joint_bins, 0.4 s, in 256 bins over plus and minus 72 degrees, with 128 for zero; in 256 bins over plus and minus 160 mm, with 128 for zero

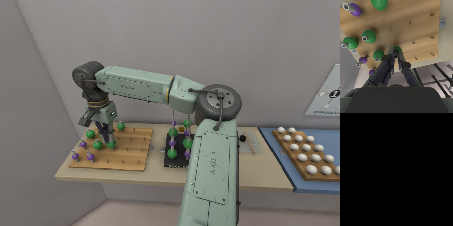R joints 18 108 -83 97 -71 94 -84, 652 276 82, 0 0 -100, -26 -97 0, 8. Torso joints 606. Camera 244 8 502, 81 8 -58, 9 -100 0

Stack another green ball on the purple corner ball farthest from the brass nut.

137 135 139 127 136 137 123 13 128
